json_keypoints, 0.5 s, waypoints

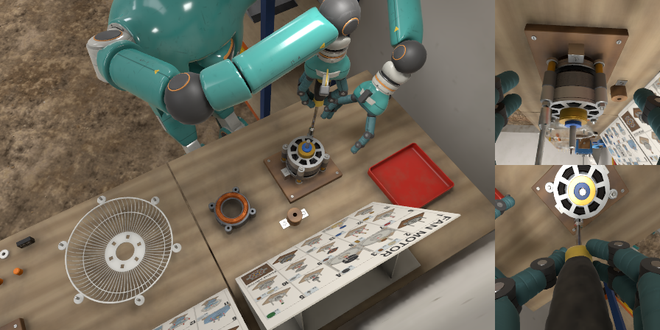R 481 56 252, 0 0 -100, -76 -65 0, 15, tips 0 -17 145, 12 16 146, -12 17 146. L 534 111 125, -12 -56 -82, 97 -23 1, 105, tips 0 61 146, 12 -60 147, -12 -61 147. Base. Camera 777 -405 930, -37 29 -88, 66 75 -3
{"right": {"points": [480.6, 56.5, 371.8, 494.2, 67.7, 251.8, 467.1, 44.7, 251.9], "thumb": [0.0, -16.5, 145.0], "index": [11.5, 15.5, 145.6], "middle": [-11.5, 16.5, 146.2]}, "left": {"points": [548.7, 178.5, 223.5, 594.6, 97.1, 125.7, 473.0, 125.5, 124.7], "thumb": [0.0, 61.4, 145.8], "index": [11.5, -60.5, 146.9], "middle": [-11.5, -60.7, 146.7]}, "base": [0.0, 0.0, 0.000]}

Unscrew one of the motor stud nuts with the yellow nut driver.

{"right": {"points": [480.9, 52.9, 372.7, 490.6, 48.9, 252.7, 472.4, 58.2, 252.6], "thumb": [0.0, 6.5, 133.9], "index": [11.5, -3.3, 136.8], "middle": [-11.5, -2.1, 138.2]}, "left": {"points": [548.4, 178.5, 223.7, 594.5, 97.0, 125.9, 472.4, 125.6, 124.9], "thumb": [0.0, 62.2, 145.9], "index": [11.5, -60.6, 146.7], "middle": [-11.5, -60.9, 147.0]}, "base": [-0.2, 0.0, 0.000]}
